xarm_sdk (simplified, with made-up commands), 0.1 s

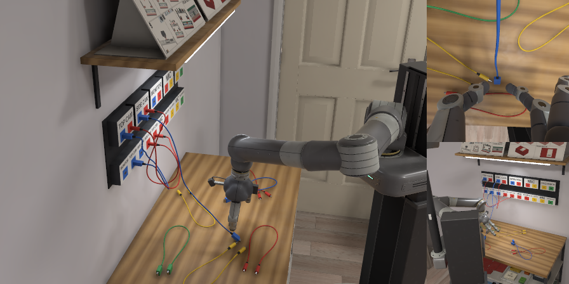R 545 -107 867, 6 -6 -100, -54 -84 2, 34, tips 0 -30 176, 30 122 159, 0 27 178, -30 122 159. Base. Camera 1164 1232 1852, -34 -84 -42, -93 37 1
arm.set_servo_cartesian([544.8, -107.2, 866.5, 178.6, -4.7, -32.5])
arm.set_gripper_position(187)
arm.move_thumb(0.0, -29.7, 176.3)
arm.move_index(30.3, 122.0, 159.4)
arm.move_middle(0.0, 27.1, 177.9)
arm.move_ring(-30.3, 122.2, 159.3)
base.move(0.0, 0.0, 0.0)

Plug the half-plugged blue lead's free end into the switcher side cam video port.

arm.set_servo_cartesian([544.1, -107.7, 862.4, 179.4, -4.5, -33.6])
arm.set_gripper_position(186)
arm.move_thumb(0.0, -29.2, 176.1)
arm.move_index(30.3, 126.0, 155.4)
arm.move_middle(0.0, 27.1, 177.6)
arm.move_ring(-30.3, 125.8, 155.7)
base.move(-0.1, 0.0, 0.0)
